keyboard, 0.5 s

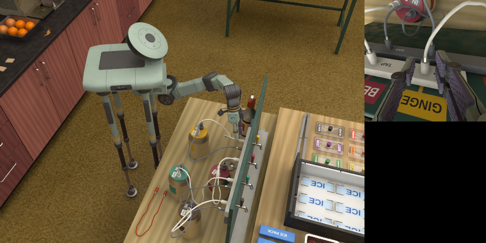R 226 1410 1163, 15 94 -30, 31 24 92, 33. Base. Camera 1822, -3 75 67, 100 4 0

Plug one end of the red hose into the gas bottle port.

> a4 r7 w2 q1
